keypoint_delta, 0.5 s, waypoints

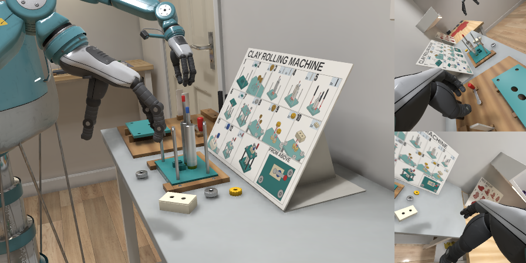R -130 181 620, 0 100 0, 98 0 -18, 96, tips 15 -12 123, 21 106 124, 4 106 125. L -59 227 1292, 0 100 0, -51 0 86, 30, tips 15 -24 125, 24 -70 125, 7 -69 125. Base. Camera 393, -2 29 96, 100 8 0

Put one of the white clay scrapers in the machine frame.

R500500500 L498518552507501507491501490t500500500i500499500m500500500 B500501500
